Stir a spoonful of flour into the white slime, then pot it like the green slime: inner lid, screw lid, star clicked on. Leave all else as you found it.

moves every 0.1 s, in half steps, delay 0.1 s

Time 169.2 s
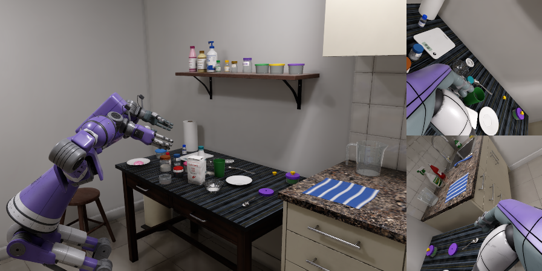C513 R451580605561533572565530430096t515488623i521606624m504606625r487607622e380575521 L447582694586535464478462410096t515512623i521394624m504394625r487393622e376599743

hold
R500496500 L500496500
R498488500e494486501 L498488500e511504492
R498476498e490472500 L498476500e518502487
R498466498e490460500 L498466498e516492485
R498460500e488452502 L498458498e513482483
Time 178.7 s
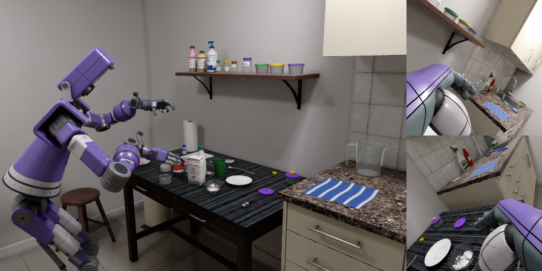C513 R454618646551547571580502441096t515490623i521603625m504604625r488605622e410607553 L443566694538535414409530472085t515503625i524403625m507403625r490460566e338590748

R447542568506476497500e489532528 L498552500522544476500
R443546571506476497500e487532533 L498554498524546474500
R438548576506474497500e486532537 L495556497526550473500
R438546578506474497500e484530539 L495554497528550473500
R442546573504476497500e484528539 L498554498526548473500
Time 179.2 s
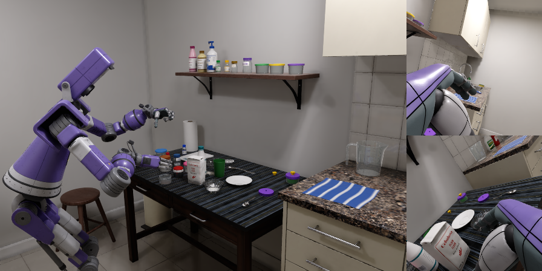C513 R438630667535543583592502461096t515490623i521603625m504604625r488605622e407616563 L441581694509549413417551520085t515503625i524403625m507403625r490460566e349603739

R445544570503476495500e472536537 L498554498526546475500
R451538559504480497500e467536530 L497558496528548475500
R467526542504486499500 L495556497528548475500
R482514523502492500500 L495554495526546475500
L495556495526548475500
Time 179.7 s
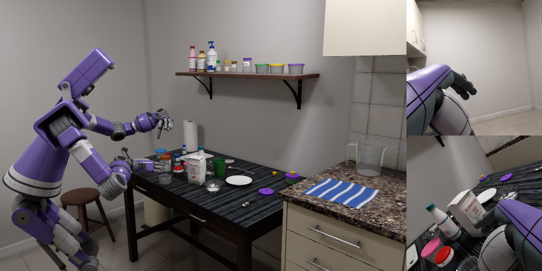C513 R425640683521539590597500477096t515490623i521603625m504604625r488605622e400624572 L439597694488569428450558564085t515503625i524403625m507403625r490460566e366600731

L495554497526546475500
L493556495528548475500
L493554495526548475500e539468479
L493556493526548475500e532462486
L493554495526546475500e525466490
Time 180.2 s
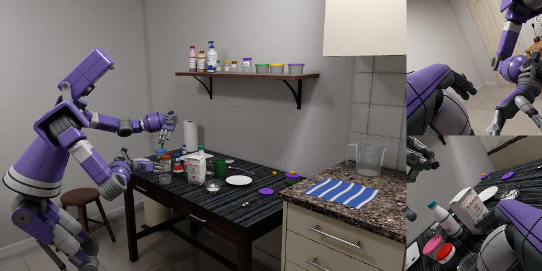C513 R425640683520539590597500478096t515490623i521603625m504604625r488605622e400625573 L437613693479587455498546589086t515503625i524403625m507403625r490460566e379593724

L493554495526548473500e521474490
L491556495526548475500e513482494
L491556495526546475500e507490495
L491554495524546476500e502494498
L489554496522544476500e499496504
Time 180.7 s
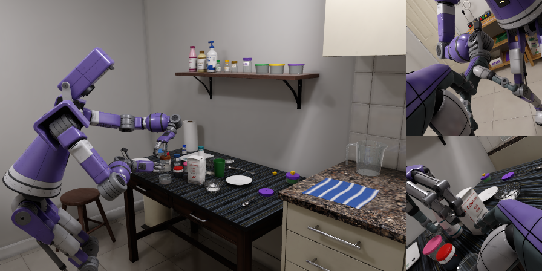C513 R425640683520539590597500478096t515490623i521603625m504604625r488605622e400625572 L435629693488598485546519587086t515503625i524403625m507403625r490460566e383586722

L491546497519536480500e497500505
L494532499514526485500
L497518496509514492500
L500506498504504497500
hold
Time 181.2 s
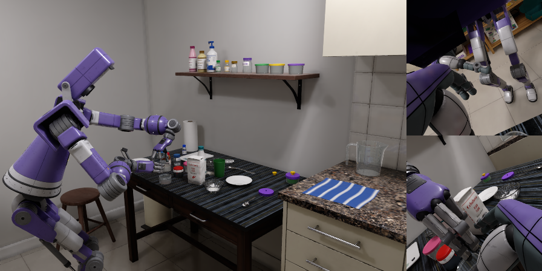C513 R425640683520539590597500478096t515490623i521603625m504604625r488605622e400625572 L434638693500600500568500573086t515503625i524403625m507403625r490460566e383587722

hold
B501500501
B508499510
B519499524
B532498539
B543498552
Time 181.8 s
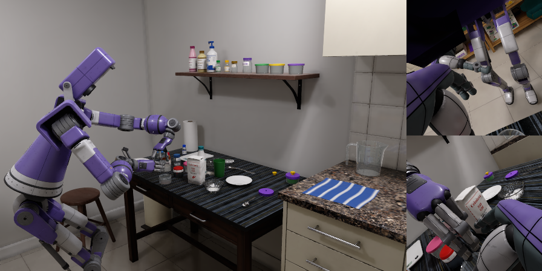C513 R426640687517539590598500481096t515489623i521603625m504604625r488605622e405625576 L434638697500600500565499576086t515503625i524403625m507403625r490460566e383587725

B551498562
B555498568
B556498570
B553498566
B548498560
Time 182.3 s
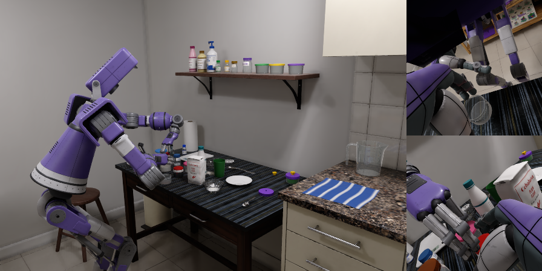C513 R435640718496539592600501504096t515489623i521603625m504604625r488605622e440625605 L441638730500600500546500589086t515503625i524403625m507403625r490460566e384587745

B540499549
B528499535
B516499520
hold
hold
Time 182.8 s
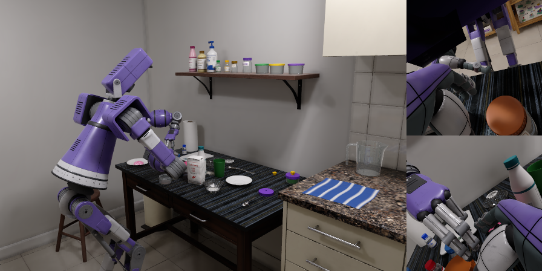C513 R437640742481539590598501521096t515489623i521603625m504604625r488605622e460625630 L441638755500600500531500595086t515503625i524403625m507403625r490460566e382587759

L498498498
hold
hold
hold
hold
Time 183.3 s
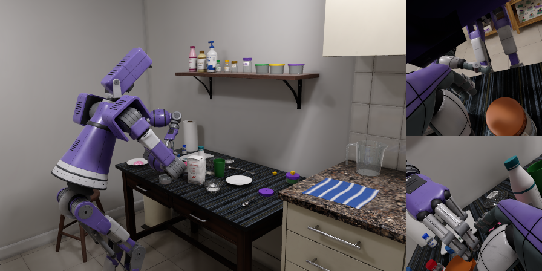C513 R436640741481539590598500520096t515489623i521603625m504604625r488605622e460625630 L440638754500600500531500595086t515503625i524403625m507403625r490460566e382587759

R498500500 L498500500
R496500501500498500500 L496500501
R496500501
hold
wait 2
R496520513 L485512505
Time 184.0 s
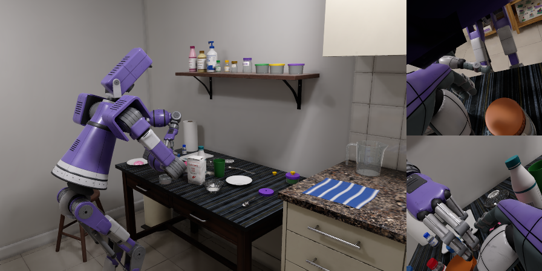C513 R436640741480539590598500521096t515489623i521603625m504604625r488605622e460625630 L440638754500600500531500595086t515503625i524403625m507403625r490460566e381587759

R494542525e471520511 L469526509
R490558536e449532511 L465534510
R490562538e439536513 L471534509
R493554532e452526514 L483534505
R494544525e460518513 L492530501
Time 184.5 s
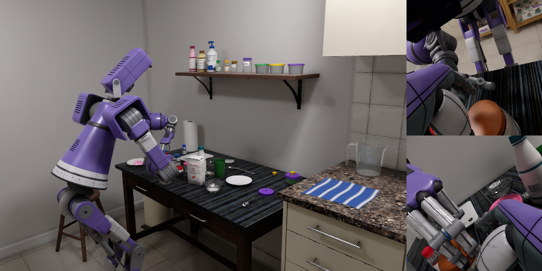C513 R434653749480539590598500521096t515489623i521603625m504604625r488605622e451631633 L433646756500600500531500595086t515503625i524403625m507403625r490460566e375590761

R496536523e461516511 L498516500
R495534519e468512512
R497530517e478506516
R497526517e485502517
R498516511
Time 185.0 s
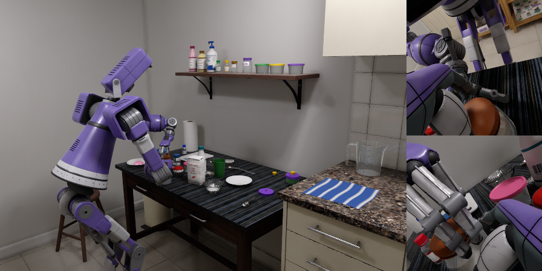C513 R433662755480539590598500521096t515489623i521603625m504604625r488605622e442635637 L432648756500600500531500595086t515503625i524403625m507403625r490460566e375592761

hold
hold
Rt500506501i500498501m500498500r500497500
Rt500509501i500496500m500495500r500495500
Rr500495500
Rt500505500i500496500m500495500r500495500
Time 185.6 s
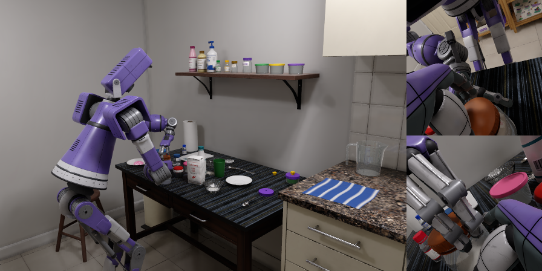C513 R432664756480539590598500521092t515495624i521601626m504602625r488602622e440635638 L432648756500600500531500595086t515503625i524403625m507403625r490460566e375592761

Rt500505500i500495500m500495500r500495500
Rt500505500i500495500m500495500r500495500
Rt500506500i500495500m500495500r500495500
Rt500505500i500495500m500495500r500495500
Rt500505500i500495500m500495500r500495500
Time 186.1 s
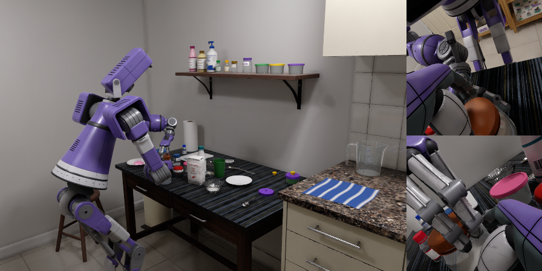C513 R433664756480539590598500521075t515503624i521593625m504594625r488594622e441635638 L432648756500600500531500595086t515503625i524403625m507403625r490460566e375592761

Rt500505500i500495500m500495500r500495500
Ri500495500m500495500r500495500
Rt500499500i501500500m500495500r500495500
Rt500507500i500497500m500499500r500499500
Rt501524498i500489500m500496499r500498500
